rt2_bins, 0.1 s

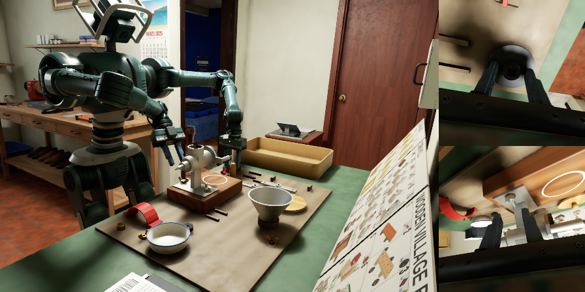R 383 -30 128, 64 -22 -73, 33 94 0, 33. L 422 278 40, 0 0 -100, -100 4 0, 45. Base. Camera 1022 -749 450, -53 81 -27, 83 55 3

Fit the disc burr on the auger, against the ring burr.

0 128 128 128 128 128 128 179 128 128 128 128 129 128 150 128 128 128
